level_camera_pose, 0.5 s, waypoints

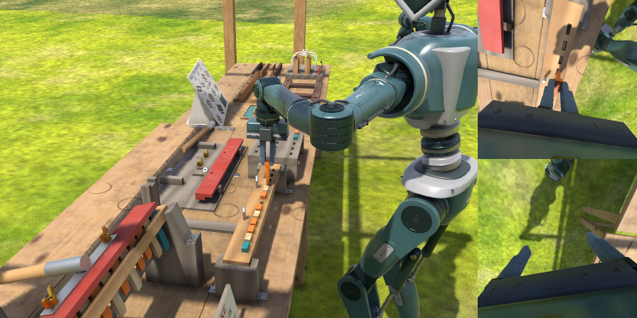R 623 437 1658, 1 100 0, -99 1 -13, 110. L 66 524 1098, -1 100 1, 98 1 -22, 13. Base. Camera 703, -1 43 90, 100 3 0
R656609665501600500401501487110 L517631525499600501598501478013 B500500500

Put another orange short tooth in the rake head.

L516640525499600500597501478008
